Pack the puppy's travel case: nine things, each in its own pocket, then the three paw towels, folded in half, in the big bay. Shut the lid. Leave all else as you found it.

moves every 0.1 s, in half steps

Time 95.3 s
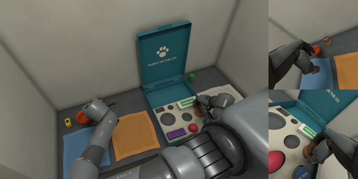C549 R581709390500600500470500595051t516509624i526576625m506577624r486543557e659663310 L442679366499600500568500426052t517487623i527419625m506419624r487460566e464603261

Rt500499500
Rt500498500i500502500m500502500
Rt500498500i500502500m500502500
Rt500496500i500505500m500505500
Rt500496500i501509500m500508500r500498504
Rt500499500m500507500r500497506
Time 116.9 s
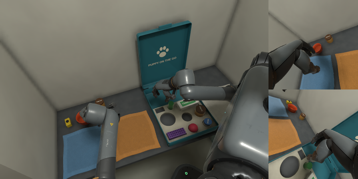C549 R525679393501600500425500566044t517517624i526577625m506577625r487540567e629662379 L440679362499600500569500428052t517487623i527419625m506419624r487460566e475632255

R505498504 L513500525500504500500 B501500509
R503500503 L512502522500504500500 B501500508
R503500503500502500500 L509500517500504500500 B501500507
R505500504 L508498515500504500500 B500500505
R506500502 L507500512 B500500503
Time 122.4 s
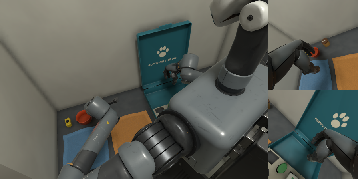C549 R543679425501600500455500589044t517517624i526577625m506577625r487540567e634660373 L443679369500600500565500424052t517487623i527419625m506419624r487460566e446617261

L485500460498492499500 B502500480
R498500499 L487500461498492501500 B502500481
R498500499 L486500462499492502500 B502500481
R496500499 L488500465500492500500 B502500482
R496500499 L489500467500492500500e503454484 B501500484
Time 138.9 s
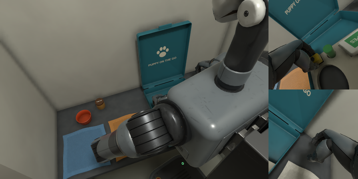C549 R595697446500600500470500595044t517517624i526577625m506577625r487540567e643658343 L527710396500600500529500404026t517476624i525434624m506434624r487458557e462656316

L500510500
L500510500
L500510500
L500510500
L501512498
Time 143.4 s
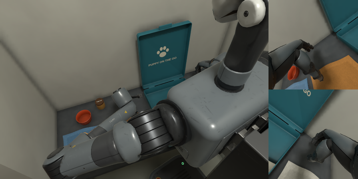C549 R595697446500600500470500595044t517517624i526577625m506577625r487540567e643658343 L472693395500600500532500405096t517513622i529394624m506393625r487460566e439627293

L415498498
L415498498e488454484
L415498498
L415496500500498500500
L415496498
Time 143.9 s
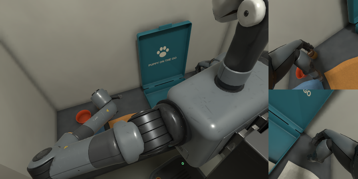C549 R595697446500600500470500595044t517517624i526577625m506577625r487540567e643658343 L448692394501600500534499406096t517513622i529394624m506393625r487460566e436615288

L415498498
L415498498499498502500
L417500498
L417504498
L417508498
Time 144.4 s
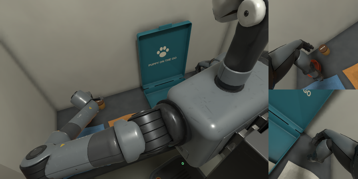C549 R595697446500600500470500595044t517517624i526577625m506577625r487540567e643658343 L425693394500600499534499406096t517513622i529394624m506393625r487460566e435609287

L417512498
L425518499
L437522500e497500518
L461532499
L482538499
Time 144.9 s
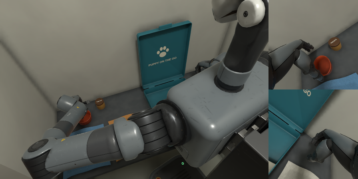C549 R595697446500600500470500595044t517517624i526577625m506577625r487540567e643658343 L409698393500600499534499406096t517513622i529394624m506393625r487460566e434610292

L494538498
L499528498
L502514499
L500504500
L500500500
hold
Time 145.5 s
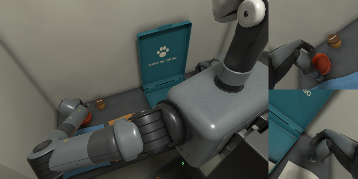C549 R595697446500600500470500595044t517517624i526577625m506577625r487540567e643658343 L408705393500600499534499406096t517513622i529394624m506393625r487460566e434614293

hold
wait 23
L500506500
L501512498502498499500
L501518496
L501522496
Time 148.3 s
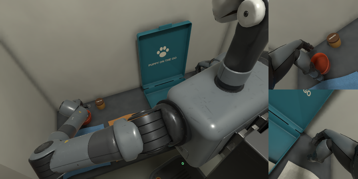C549 R595697446500600500470500595044t517517624i526577625m506577625r487540567e643658343 L409707393501600500535500406096t517513622i529394624m506393625r487460566e435616293

L501520498
L499514498
L500506500
L500502500
hold
hold
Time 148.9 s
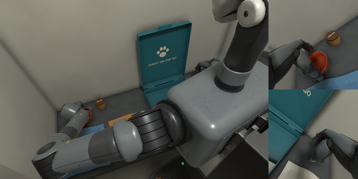C549 R595697446500600500470500595044t517517624i526577625m506577625r487540567e643658343 L409710392501600500535500406096t517513622i529394624m506393625r487460566e435618293

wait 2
L500502500
L500506500
L500508500
L500510500
L500510500
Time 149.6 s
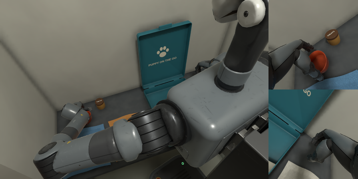C549 R595697446500600500470500595044t517517624i526577625m506577625r487540567e643658343 L409712392501600500535500406096t517513622i529394624m506393625r487460566e436619294

L500510500
L500508500
L500508500
L500510500499500502500
L501510498
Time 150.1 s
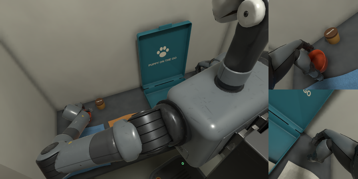C549 R595697446500600500470500595044t517517624i526577625m506577625r487540567e643658343 L409715392500600500535500406096t517513622i529394624m506393625r487460566e436621294

L501510498
L500510500
L500510500500502500500
L500508500
hold
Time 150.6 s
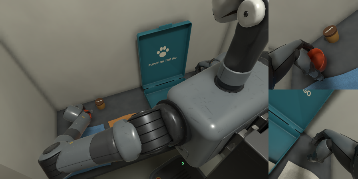C549 R595697446500600500470500595044t517517624i526577625m506577625r487540567e643658343 L409717392500600500534500406096t517513622i529394624m506393625r487460566e437623295

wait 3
Lt500490502i499507501m500504500
Lt500489502i499509501m500505500
hold
Lt500499500i500501500m500504500
Lm500504499
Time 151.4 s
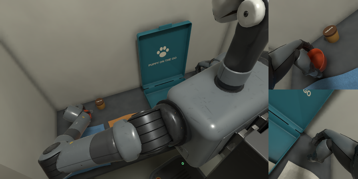C549 R595697446500600500470500595044t517517624i526577625m506577625r487540567e643658343 L409717392500600500534500406089t517505623i528400624m506398625r487460566e437623295

L500500500i500500501m500504500
Lt500497501i500503501m500499500
Lt500492502i500505501m500501501r500500499
L500500500t500488502i500507501m500503501r500500497
Lt500487502m500505500
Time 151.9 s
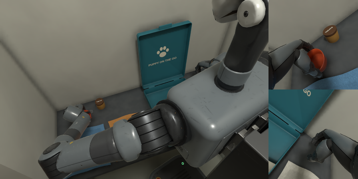C549 R595697446500600500470500595044t517517624i526577625m506577625r487540567e643658343 L409717392500600500534500406088t517505624i528402625m506400625r487460565e437623295

Lr500500497
Li500506501r500500497
Lr500500497
Lt501488501r500500497
hold
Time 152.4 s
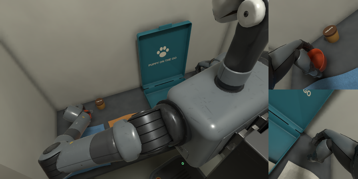C549 R595697446500600500470500595044t517517624i526577625m506577625r487540567e643658343 L409717392500600500534500406086t516503624i528401625m506400625r487460560e437623295

Lr500499497
hold
hold
L500496500i499507501r500499499
L500490500
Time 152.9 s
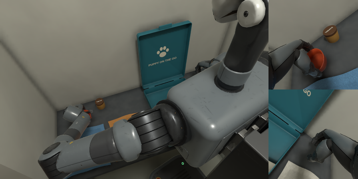C549 R595697446500600500470500595044t517517624i526577625m506577625r487540567e643658343 L408717392500600500534500406086t516503624i528401625m506400625r487459557e437623295

L500484500
L500482500r500499499
L502480501
L500480500
L500480500
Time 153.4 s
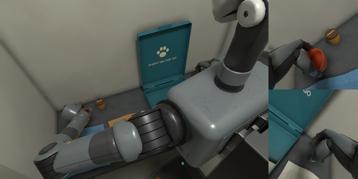C549 R595697446500600500470500595044t517517624i526577625m506577625r487540567e643658343 L408712392500600500535500406086t516503624i528402624m506400625r486457556e436619293

L502482501
L500486500
L500490500
hold
hold
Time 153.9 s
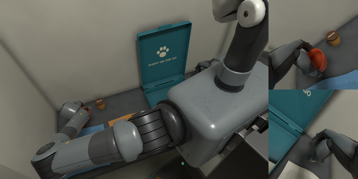C549 R595697446500600500470500595044t517517624i526577625m506577625r487540567e643658343 L409709392500600500535500406086t516503624i528402624m506400625r486457556e435617293

L502494499
L505486497
L506478495
L507472496
L512464495
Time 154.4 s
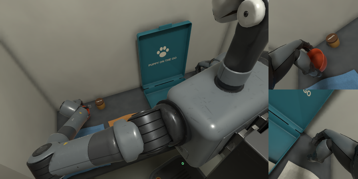C549 R595697446500600500470500595044t517517624i526577625m506577625r487540567e643658343 L410704391500600500535500406086t516503624i528402624m506400625r486457556e435614291

L515458492t502490502
L521456492
L529458492
L542468492
L554480493
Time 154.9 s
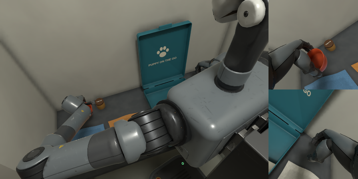C549 R595697446500600500470500595044t517517624i526577625m506577625r487540567e643658343 L419694389500600500535500406087t518504624i528402624m506400625r486457556e435607285

L564490494500504500500e502488486
L569496493
L570500496501504498500
L571502494
L570500496498504499500t500489501
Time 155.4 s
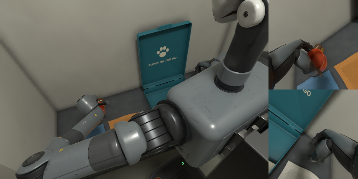C549 R595697446500600500470500595044t517517624i526577625m506577625r487540567e643658343 L438693387500600500532500405087t518504624i528402624m506400625r486457556e436607282

L571500494
L573500495500504500500
L573500495
L570500496501504498500
L570500496
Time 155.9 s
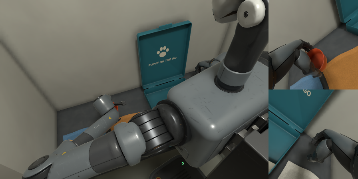C549 R595697446500600500470500595044t517517624i526577625m506577625r487540567e643658343 L457693386500600500529500404086t517504624i528402624m506400625r486457556e437613281

L570500496500504500500
L571500494
L571500494498504499500
L571500494e506532514
L570500496500504500500e509536517
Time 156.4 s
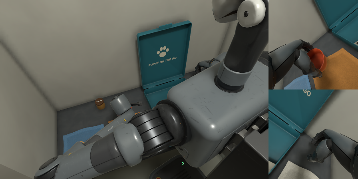C549 R595697446500600500470500595044t517517624i526577625m506577625r487540567e643658343 L477692385500600500526500403086t517504624i528402624m506400625r486457556e439621284

L570498496e511540518
L571500494500502500500e513544519
L573500495500504500500e516546522
L570500496e520546523
L570500496500502500500e522546525
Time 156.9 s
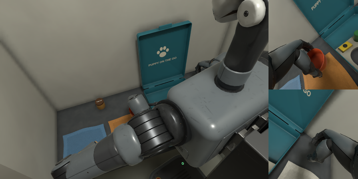C549 R595697446500600500470500595044t517517624i526577625m506577625r487540567e643658343 L496692383500600500523500403086t517504624i528402624m506400625r486457556e443634289

L571500494498504499500
L571500494
L570498496501504498500
L572500496
L573500495500502500500
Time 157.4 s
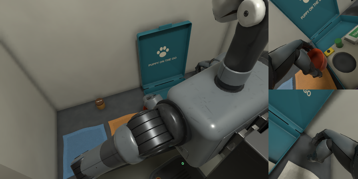C549 R595697446500600500470500595044t517517624i526577625m506577625r487540567e643658343 L516692382500600500520500402086t517504624i528402624m506400625r486457556e451647297

L571500494500504500500
L570500496e539536537
L568500495498502499500e541534537
L557508496498502499500e538528528
L545518497500504500500e528520517
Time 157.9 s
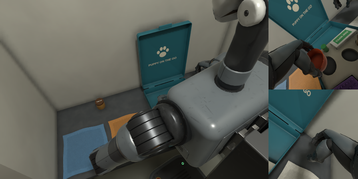C549 R595697446500600500470500595044t517517624i526577625m506577625r487540567e643658343 L533693381500600500517500402086t517504624i528402624m506400625r486457556e462657306

L528528498e517512505
L513534500e509506498
L502534499e502502494
L501532498e500502494
L500526500e499502496
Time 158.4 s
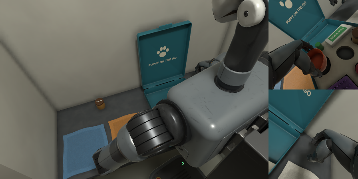C549 R595697446500600500470500595044t517517624i526577625m506577625r487540567e643658343 L536702381500600500516500401086t517504624i528402624m506400625r486457556e464659306

L500518500
hold
hold
hold
L500502500t500490502m500505501
L501506498500498500500
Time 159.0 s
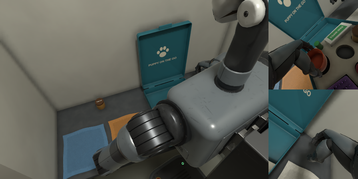C549 R595697446500600500470500595044t517517624i526577625m506577625r487540567e643658343 L536704381500600500517500401087t517504624i528402625m506400625r486457556e465659305

L501508498
L501508496
L501508496500498500500
L499510498
L501510498
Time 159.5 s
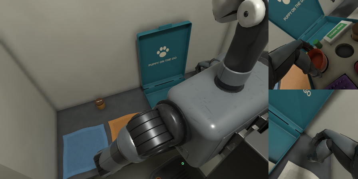C549 R595697446500600500470500595044t517517624i526577625m506577625r487540567e643658343 L536706380500600500518500402087t516504624i528402625m506400625r486457556e465659304

L500510500
L500510500
L500510500
L500510500
L500510500
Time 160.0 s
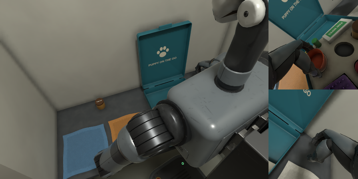C549 R595697446500600500470500595044t517517624i526577625m506577625r487540567e643658343 L536709380500600500518500402087t516504624i528402625m506400625r486457556e466660304

L500510500
L500510500
L498510499
L498498499
hold
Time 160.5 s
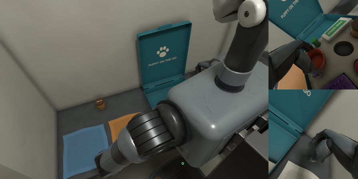C549 R595697446500600500470500595044t517517624i526577625m506577625r487540567e643658343 L537710380500600500518500402087t517504624i528402625m506400625r486457556e466660304

hold
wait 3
Lt501492501i500505501m499503500
Lt500497500i500502500m500501500
Lt500501500i500499500m500499500
Lt500501500i500498500m500499500
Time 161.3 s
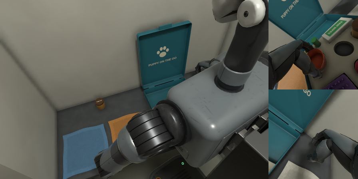C549 R595697446500600500470500595044t517517624i526577625m506577625r487540567e643658343 L536710380500600500518500402088t517506623i528402624m506400625r486457556e466660304

L500498500t500501500i500498500m500498500
Lt500502500i500498500m500497500
Lt500504499i500497500m500495500
Lm500498500
Li500497500r500501503
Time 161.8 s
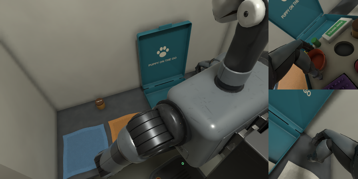C549 R595697446500600500470500595044t517517624i526577625m506577625r487540567e643658343 L536710380500600500518500402096t517510623i529397624m506396625r486457556e466660304

hold
Lr500501505
Lm500499500r500501505
L500498500r500501505
L500490500r500501504
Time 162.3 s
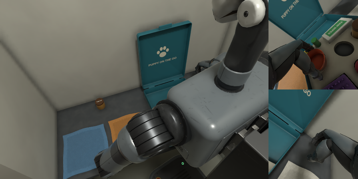C549 R595697446500600500470500595044t517517624i526577625m506577625r487540567e643658343 L536710380500600500518500402096t517511622i529397625m506396625r487459563e466660304

L500478500m500499499
L498464499r500500502
L498452501502500501500t500493501i500502500m500501499
L491448503t500491501i499507500m500507500r500500501
L479448506500498500500t500492501i499510500m500513500e484488506
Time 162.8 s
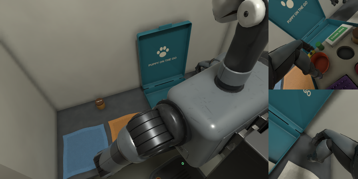C549 R595697446500600500470500595044t517517624i526577625m506577625r487540567e643658343 L535700380500600501518501402090t517505623i528401626m506397624r487460566e465659304

L457460510500490500500t500494500i499508499e475484499
L437476517500484500500t500496500i500502499m500505500
L425488519500482500500m500501500
L418494522500482500500i500501500m500501500
L417494521500482500500i500501500
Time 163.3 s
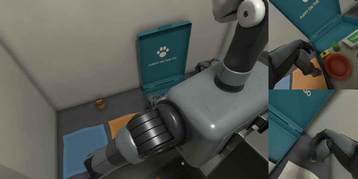C549 R595697446500600500470500595044t517517624i526577625m506577625r487540567e643658343 L518693384500600501531500405075t517499623i528408625m506407624r487460566e458654300

L417494521500482500500e469470485
L418494522500482500500
L418494522499482502500
L418494522499482502500
L418494522502482501500
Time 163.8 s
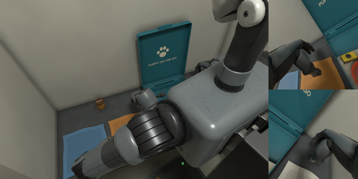C549 R595697446500600500470500595044t517517624i526577625m506577625r487540567e643658343 L496692390500600500547500412074t517499624i528409625m506408624r487460566e451647296

L417494521502482501500e479474492
L417494521500482500500e480474496
L418492522500482500500e484478499
L418494522500482500500
L420494524502482501500
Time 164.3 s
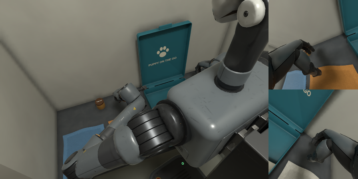C549 R595697446500600500470500595044t517517624i526577625m506577625r487540567e643658343 L473690396501600500561500421074t517499624i528409625m506408624r487460566e446641295

L420496524501482502500
L421500528499480502500
L421504533500476500500
L423504535500474500500e497498530
L425504536500476500500e498498535
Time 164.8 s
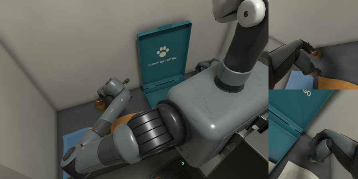C549 R595697446500600500470500595044t517517624i526577625m506577625r487540567e643658343 L451690405501600500576500436074t517498624i528409625m506408624r487460566e445639300

L425506536500476500500e499502537
L427508535502476501500e503504539
L436514531501478502500e506504537
L449524524499484502500
L471536514500492500500
